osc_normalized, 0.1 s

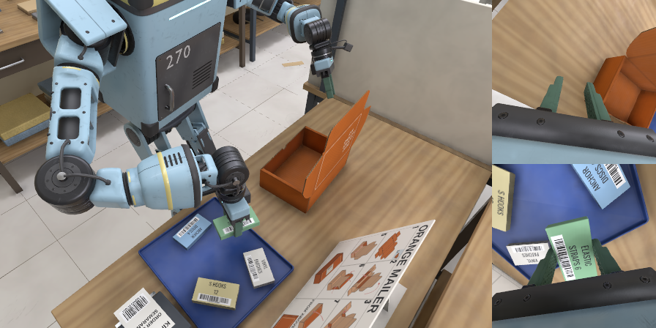R 420 -249 863, 1 0 -100, -87 49 -1, 57. L 408 336 931, 49 -17 -86, 24 -92 32, 36. Base. Camera 720 -615 1582, -40 56 -73, 82 58 0

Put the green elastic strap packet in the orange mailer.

[0.026, 0.090, 0.045, 0.002, -0.001, -0.146, 0.07, 0.000, 0.000, 0.000, 0.000, 0.000, 0.000, 0.35, 0.000, 0.000, 0.000]
